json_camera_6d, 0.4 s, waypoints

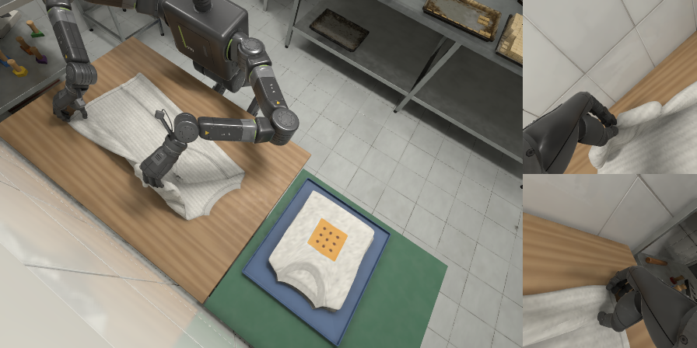R -730 -223 1026, -15 42 90, -95 20 -25, 44, tips 15 17 124, 21 76 126, 4 76 125, -12 77 122, -27 79 109. L -349 13 853, -27 54 80, 66 -50 56, 0, tips 16 -38 125, 23 -51 126, 6 -50 125, -13 -47 122, -28 -49 110. Base. Camera 945, 11 -41 -91
{"right": {"position": [-0.730, -0.223, 1.026], "rotation": [0.284, 0.887, -0.365, -0.948, 0.202, -0.247], "gripper": 0.044, "thumb": [0.015, 0.017, 0.124], "index": [0.021, 0.076, 0.126], "middle": [0.004, 0.076, 0.125], "ring": [-0.012, 0.077, 0.122], "little": [-0.027, 0.079, 0.109]}, "left": {"position": [-0.349, 0.013, 0.853], "rotation": [-0.701, -0.678, 0.220, 0.660, -0.500, 0.560], "gripper": 0.000, "thumb": [0.016, -0.038, 0.125], "index": [0.023, -0.051, 0.126], "middle": [0.006, -0.050, 0.125], "ring": [-0.013, -0.047, 0.122], "little": [-0.028, -0.049, 0.110]}, "base": [0.000, 0.000, 0.000]}

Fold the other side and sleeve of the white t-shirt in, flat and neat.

{"right": {"position": [-0.729, -0.221, 1.031], "rotation": [0.284, 0.887, -0.365, -0.948, 0.202, -0.247], "gripper": 0.044, "thumb": [0.015, 0.018, 0.124], "index": [0.021, 0.076, 0.125], "middle": [0.003, 0.076, 0.126], "ring": [-0.012, 0.077, 0.122], "little": [-0.027, 0.078, 0.109]}, "left": {"position": [-0.348, 0.013, 0.853], "rotation": [-0.705, -0.676, 0.213, 0.657, -0.511, 0.554], "gripper": 0.000, "thumb": [0.019, -0.072, 0.108], "index": [0.018, -0.029, 0.116], "middle": [0.005, -0.040, 0.120], "ring": [-0.013, -0.047, 0.122], "little": [-0.028, -0.049, 0.110]}, "base": [0.000, 0.000, 0.000]}
